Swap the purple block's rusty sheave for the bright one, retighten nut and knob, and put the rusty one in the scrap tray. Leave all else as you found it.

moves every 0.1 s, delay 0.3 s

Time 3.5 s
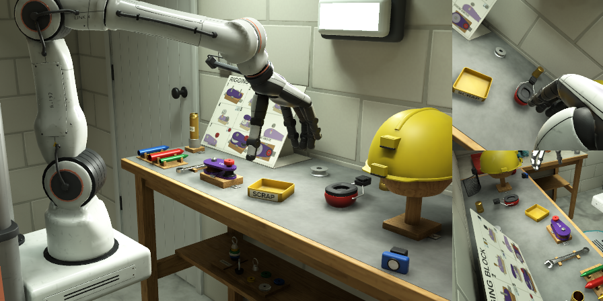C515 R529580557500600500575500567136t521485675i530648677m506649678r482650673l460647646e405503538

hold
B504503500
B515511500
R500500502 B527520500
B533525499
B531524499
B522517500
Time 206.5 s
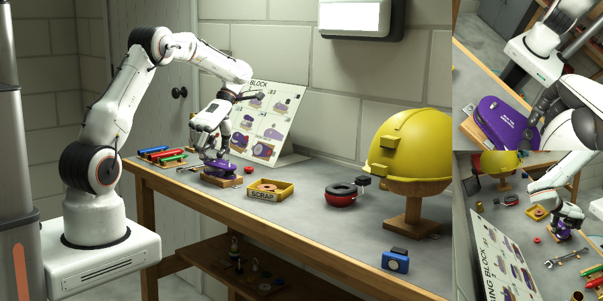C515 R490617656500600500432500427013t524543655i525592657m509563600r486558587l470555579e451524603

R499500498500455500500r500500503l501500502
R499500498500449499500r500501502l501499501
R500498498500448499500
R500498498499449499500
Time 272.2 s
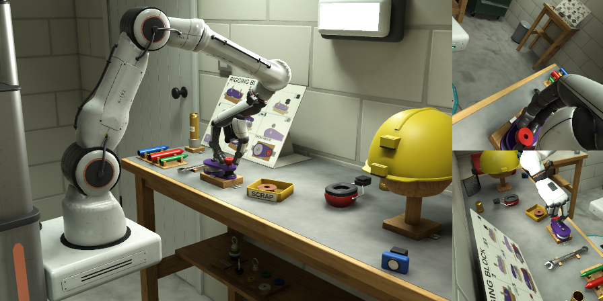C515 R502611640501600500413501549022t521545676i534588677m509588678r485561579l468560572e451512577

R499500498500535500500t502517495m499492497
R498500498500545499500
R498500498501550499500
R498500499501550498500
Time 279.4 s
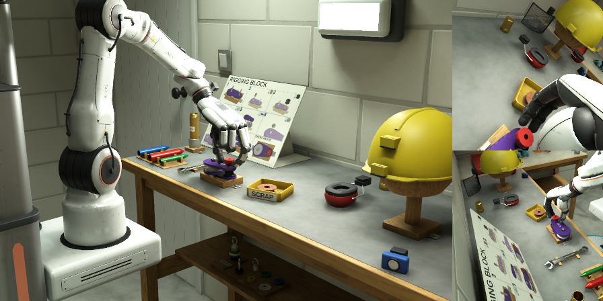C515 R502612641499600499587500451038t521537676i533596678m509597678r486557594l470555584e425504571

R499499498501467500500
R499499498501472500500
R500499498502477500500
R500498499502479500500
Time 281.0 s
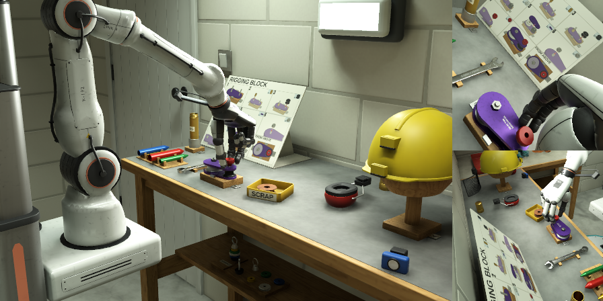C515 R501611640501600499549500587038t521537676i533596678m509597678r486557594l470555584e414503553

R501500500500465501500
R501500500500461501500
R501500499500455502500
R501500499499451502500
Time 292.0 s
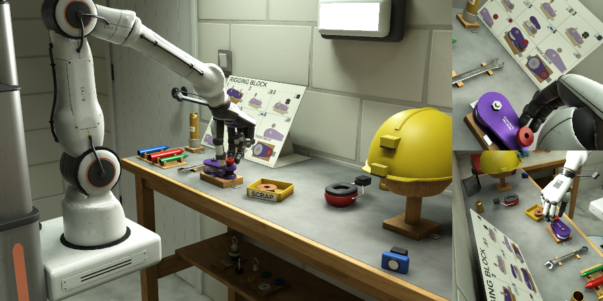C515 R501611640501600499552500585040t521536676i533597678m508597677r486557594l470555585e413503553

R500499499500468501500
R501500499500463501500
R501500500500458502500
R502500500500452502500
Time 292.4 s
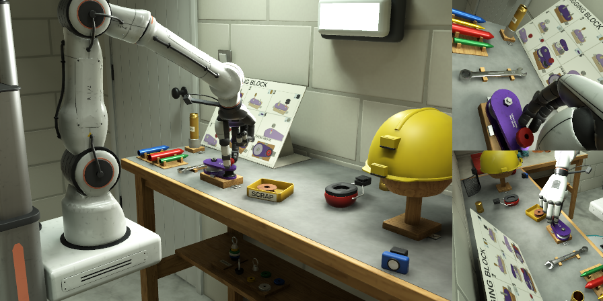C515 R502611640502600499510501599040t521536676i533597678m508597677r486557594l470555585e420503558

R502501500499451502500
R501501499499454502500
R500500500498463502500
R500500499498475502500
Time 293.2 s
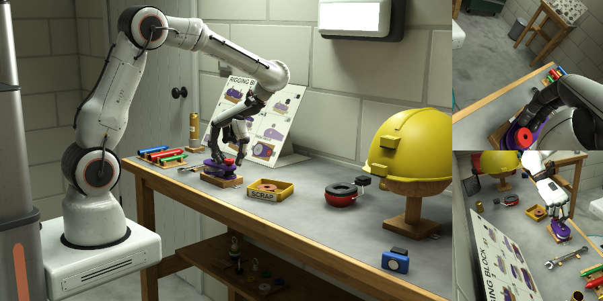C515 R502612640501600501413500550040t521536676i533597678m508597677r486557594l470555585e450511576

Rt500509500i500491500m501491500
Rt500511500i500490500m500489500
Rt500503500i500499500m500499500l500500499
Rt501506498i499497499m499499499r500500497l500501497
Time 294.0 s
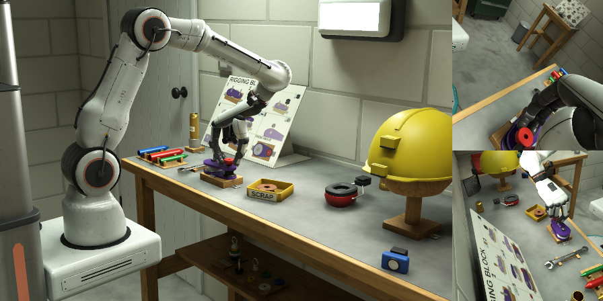C515 R502612640500600500413500549024t521545676i533590678m509590677r486557592l470556583e451512577

Rr500501496
Rr500501496l500501497
R499499499500503499500r500501496l500501497
R499499499500512499500
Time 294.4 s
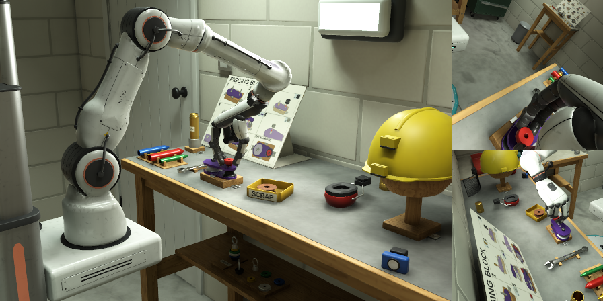C515 R502612640500600500413500549021t521546676i534588678m509589677r486557586l470557578e451512577

R499499499500524500500t502515496r499501497l500501497
R499499499501537500500
R498499499501546499500
R498499498501551499500r500502499l500501499
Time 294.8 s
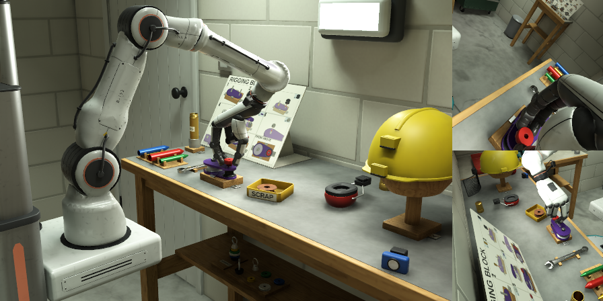C515 R502612640501600499420501560021t521546676i534588678m509589677r486558582l470558574e450511576

R498499499501549498500
R498499499501544498500
R498499499501538498500
R498499499500533498500
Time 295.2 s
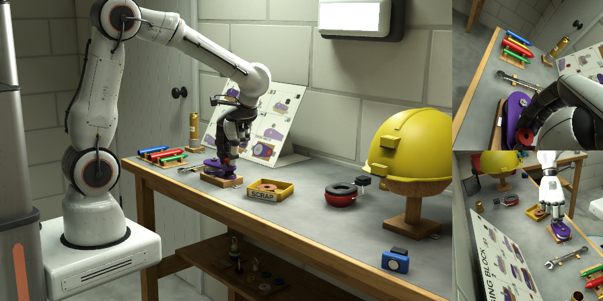C515 R502612640499600499476501597021t521546676i534588678m509589677r486560580l469559572e436505566

R498500499500527498500
R499500499500525498500
R499500499500522499500
R499500499500520499500
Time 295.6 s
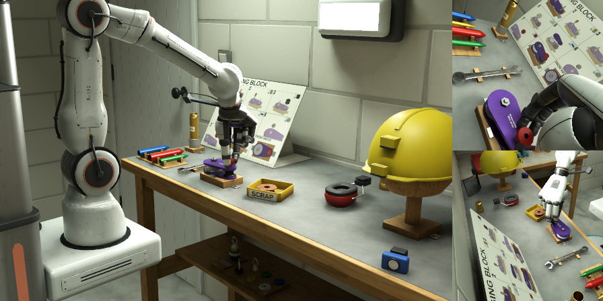C515 R502612640499600499530501595021t521546676i534588678m509589677r486560580l469560572e420503557

R499500499499518499500
R499500499499517499500
R499500499499516499500
R499500499499516499500
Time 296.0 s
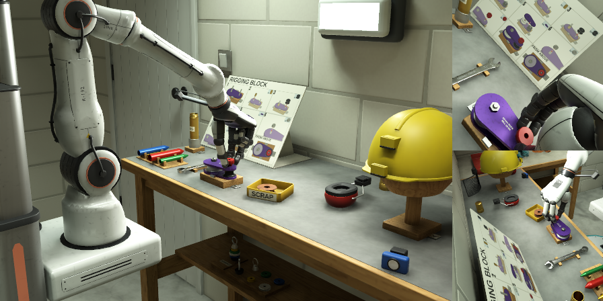C515 R502612640500600500559500581021t521546676i534588678m509589677r486560580l469560572e413503553

R500500500499516499500
R500500499499516499500
R500500499500517500500
R500500500500519500500
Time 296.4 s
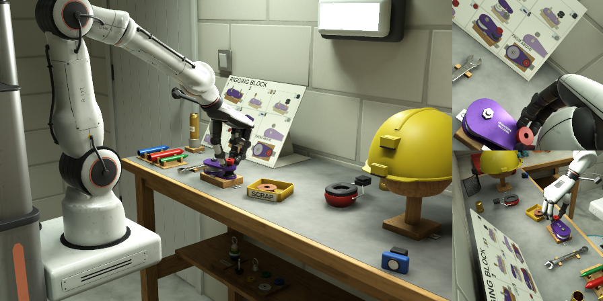C515 R501611640500600500577500564021t521547676i534588678m509589677r486560580l469560572e411503550

R500500500499521500500
R500500500499526500500
R500500500499532500500
R501500500499537499500
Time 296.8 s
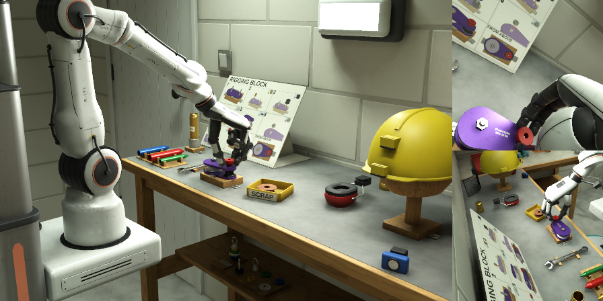C515 R501611640500600500591500541021t521546676i534588678m509589677r486560580l469560572e412503550

R501499500499542500500
R501499500499547500500
R501500500499549500500
R501500500499550501500
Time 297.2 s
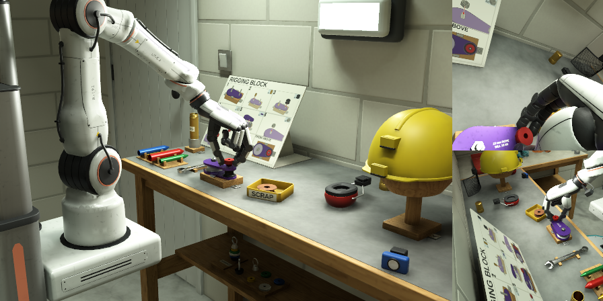C515 R501611641501600500600499491021t522546676i534588678m509589677r486560580l469560572e418503556

R501499500499550501500
R502499500499550502500
R502500499500549502500
R501500499500550501500
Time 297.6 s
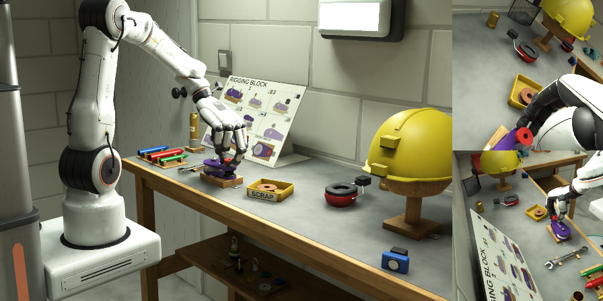C515 R501612641501600501567500426021t521546676i534588678m509588677r486560580l469560572e428505575

R501499499500551501500
R501499499501550502500
R501500498501550502500
R501500498501550501500
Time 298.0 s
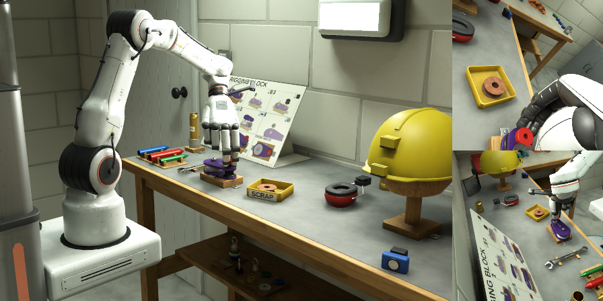C515 R502612641502600500508500400021t521546676i534588678m509589677r486560580l469560572e440513591

R501499498501550501500
R501499498502548501500
R500499498502539501500
R500499498503527501500
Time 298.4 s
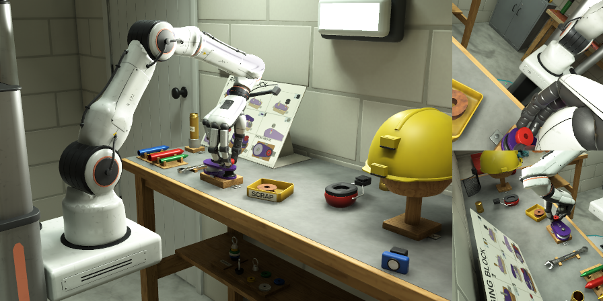C515 R502612641501600499437500422021t521546676i534588678m509589677r486560580l469560572e452520596

R500499499503514500500
hold
hold
Rt503515496r499501499
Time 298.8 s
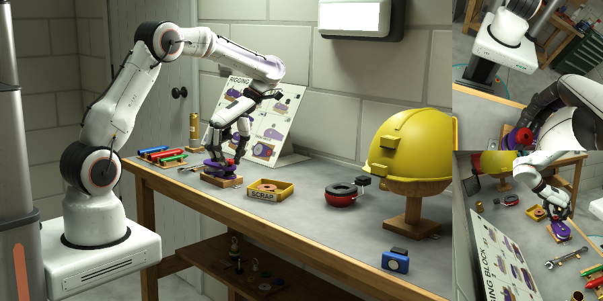C515 R502612640501600499404500472021t520546676i534588678m509589677r486560580l469560572e457520591

Rt501507498i499496499m500497499r500501500
Rt500499500i500501500m500501500r500499500
Rr500499500
Rt500499500i500501500m500502500
Rt500498500i500502500m500502500
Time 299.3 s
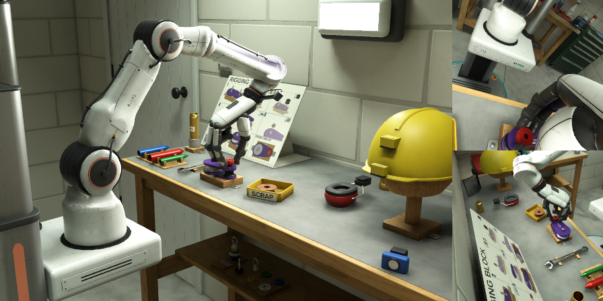C515 R502612640501600500404501473023t521545676i534589678m509589677r486560580l469560572e457519590

Rt500497500i500503500m500503500
Rt500493500i500507500m500505500r500499502l500499502
Ri500505500r500498509l501497507
Rt501496500r500500507l501498505
Ri499501500r500499504l501498507
R499499499500494500500r500500503l501499506
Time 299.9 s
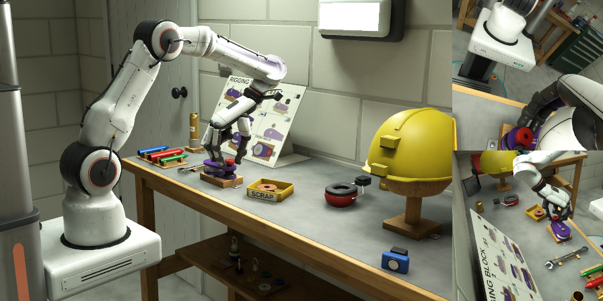C515 R502612641501600500404501473032t521540676i534593678m509594677r486559580l469559572e457519590

R499499499500483500500l501499506
R499499500500470500500r500500503l500500503
R499500500499458500500r500500503
R499500500499452500500r500500503
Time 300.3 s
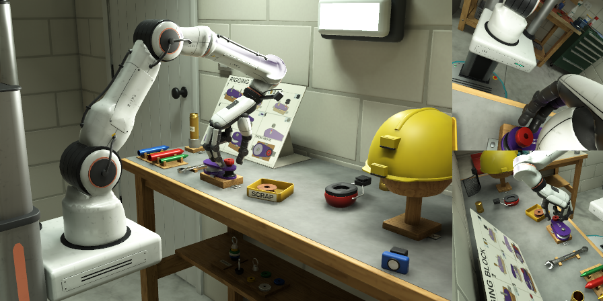C515 R502612640501600500405501469039t521537676i533597678m509596677r486558588l470556581e457519590

R499500500499451500500r500499502
R498499500499450499500r500499502l501500500
R498499499499451499500
R498499499499450499500
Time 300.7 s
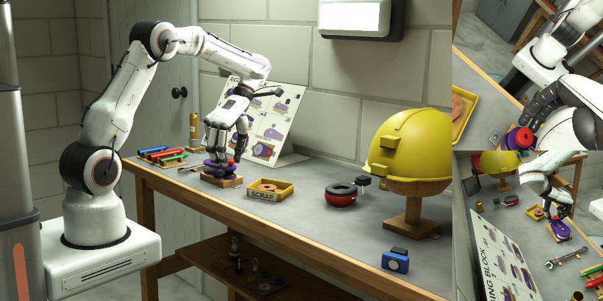C515 R502612641500600501436501423039t521537676i533597678m509596677r486558592l469556584e452520595

R499499499499450499500
R499498499499449499500
R499498498500450499500
R498498498500450499500
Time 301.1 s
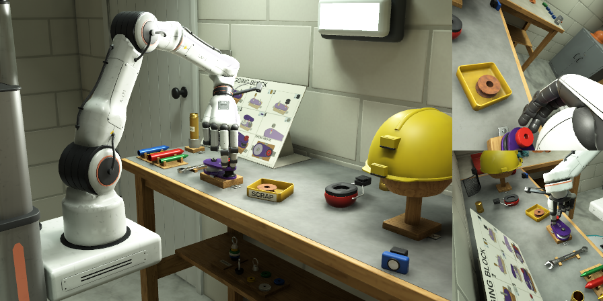C515 R502612641499600501506501400039t521537676i533597678m509596677r486557594l470556585e441513592

R498498498500451499500
R498499498501449499500
R499499497501449500500
R499499497501454500500
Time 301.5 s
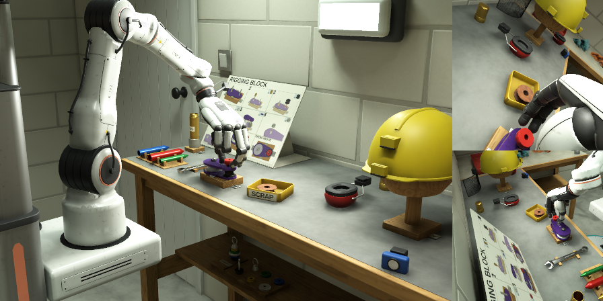C515 R502612641499600499573500432039t521537676i533597678m509596677r486557594l470556585e429506577

R499499498502461499500
R499499499502465499500
R499499498501470500500
R500499498501476500500
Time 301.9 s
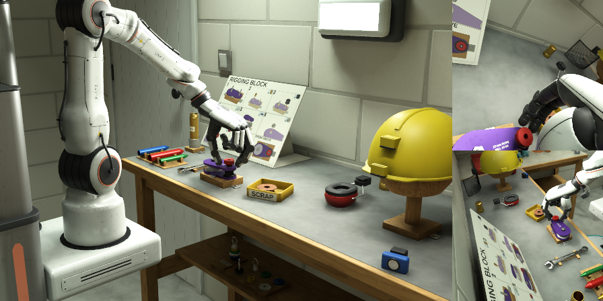C515 R501612640499600498600501498039t521537676i533597678m509596677r486557594l470556584e419503558

R500498499502479500500
R500499499502481500500
R501499499501483500500
R501499499501484500500
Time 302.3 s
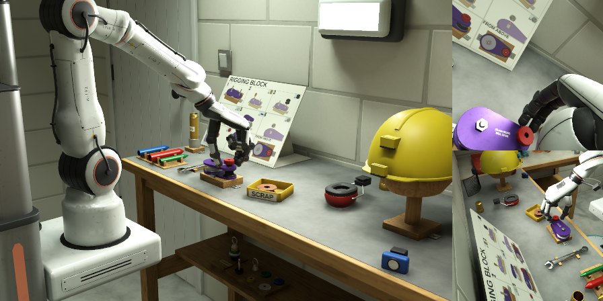C515 R501612640500600498592501539039t521537676i533597678m509596677r486557594l470556584e413503551

R500499499501485500500
R500499498501485500500
R501499499501484501500
R501499500501483501500
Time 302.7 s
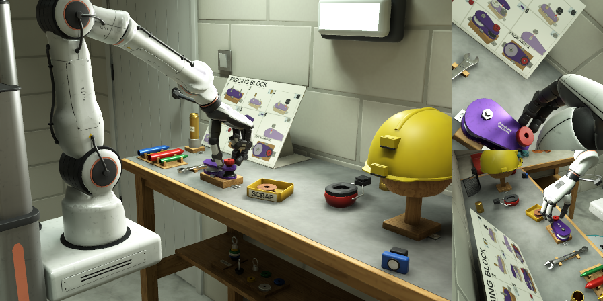C515 R501612640501600498576501565039t521537676i533597678m509596677r486557594l470556584e412503551

R500500500501483501500
R500500499501481501500
R501499499501478501500
R501499499501476500500
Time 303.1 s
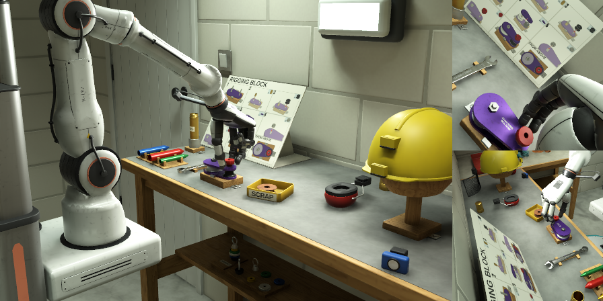C515 R502612640501600499557501582039t521537676i533597678m509596677r486557594l470556585e413503552

R500500500501472501500
R500500499500468501500
R501500499500463501500
R501500500500457502500
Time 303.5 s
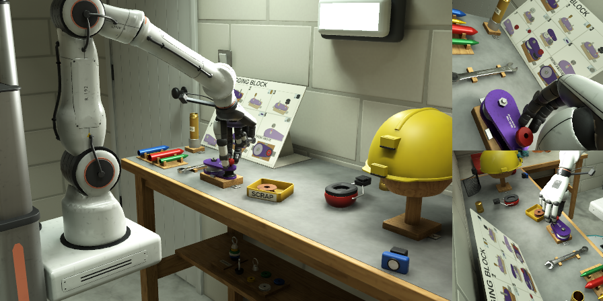C515 R502612640501600499533501595039t521537676i533597678m509596677r486557594l470556584e418503556

R501500500500453502500
R501500499499450502500
R501500499498453502500
R501501500498464502500
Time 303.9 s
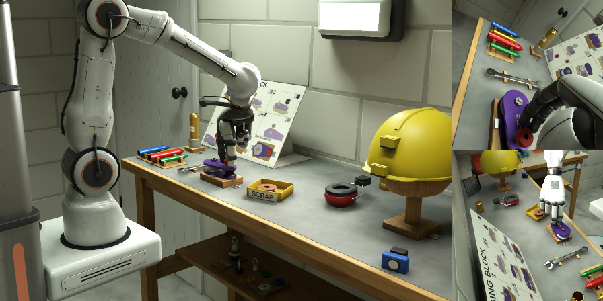C515 R502612640503600500473500596039t521537676i533597678m509596677r486557594l470556584e432504564

R500501500498475502500
R500500499498488502500
hold
R499500498499500501500
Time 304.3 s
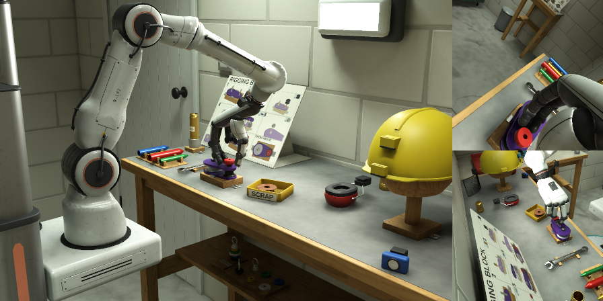C515 R502612640502600501419501558039t521537676i533597678m509596677r486557594l470556584e448510574

Rt500503500i500496500m500497500
Rt500508500i500491500m500492500
Rt500510500i500489500m500490500
R500499499t500502500i500499500m500499500r500500499
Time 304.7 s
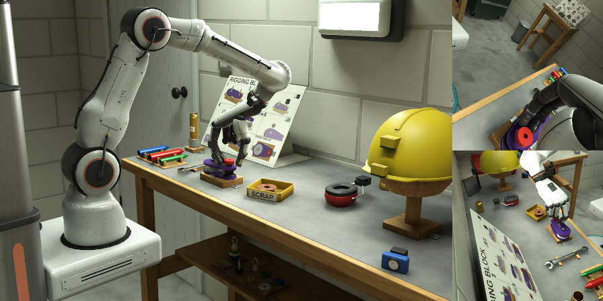C515 R502612640500600500413500549039t521537676i533597678m509596677r486557594l470556584e451512577

Rt501507498i500498498m500498498r500501496l500500497
Rt501514496i499494497m500495497r500500496l501500496
Rt501515495i499492497m500493497r500500496
Rt501514496i499491498m500493498r500500496l501501496
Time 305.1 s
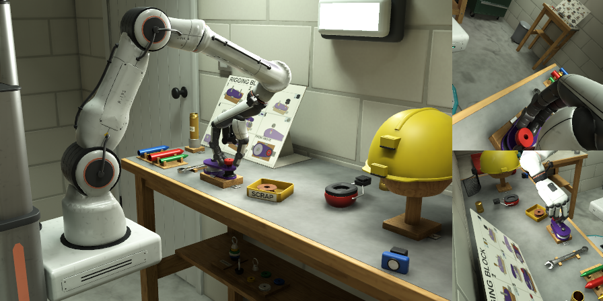C515 R502612640500600500413500549025t521543677i534589679m509589678r486557594l470556584e451512577

Rm500493498r500500496
Rr499501496l500501497
Rt501514496r499501496l500501497
R499499499500503499500r500501496l500501497
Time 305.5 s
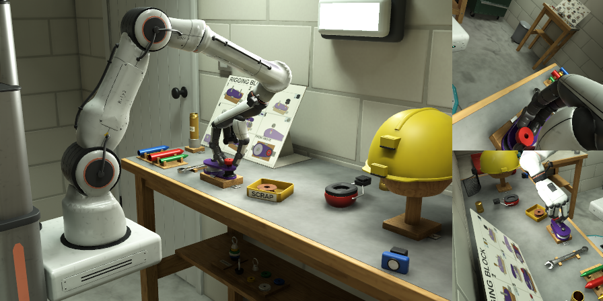C515 R502612640500600500413500549022t522546675i534589677m509589677r486557589l470556581e451512577

R499499499500512499500
R499499499500524500500i498492498r500501497l500501497
R499499499500537500500
R498499498501546499500t502515496r499502498l500501498
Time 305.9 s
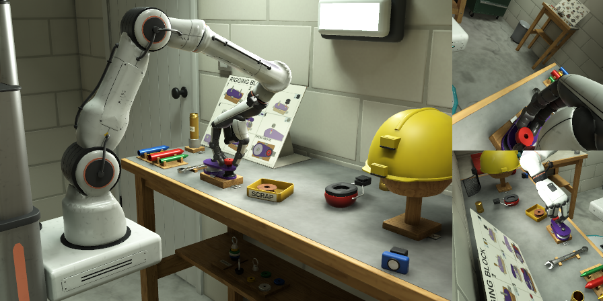C515 R502612640500600500413500550022t522546676i534588678m509588677r486558584l470558576e451512577

R498499498501550498500
R498499499501549498500
R498499499501543498500r500502499
R499499499501538498500
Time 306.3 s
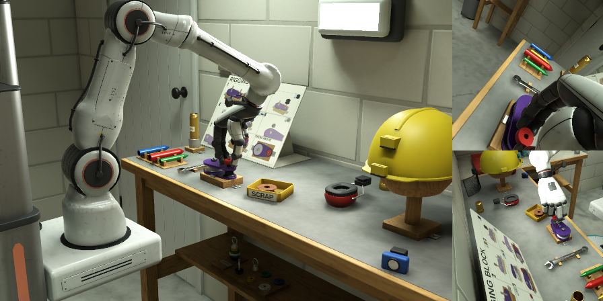C515 R502612640500600499441501581021t521546676i534588678m509588677r486559581l469559573e441507569

R499499499501533498500
R499500499500528498500
R499500499499525498500
R499500499499522498500
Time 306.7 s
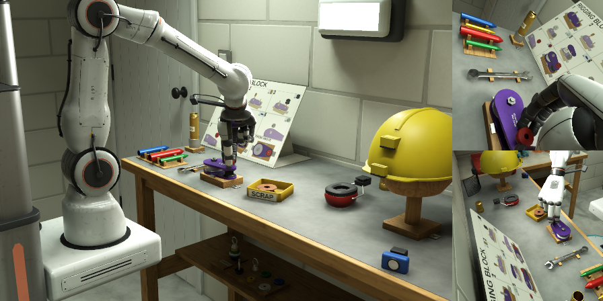C515 R502612640499600499514501599021t520546676i534588678m509588677r486561579l469559572e423503559

R499500499500519499500
R499500499500517499500
R499500499499516499500
R499500499499516499500
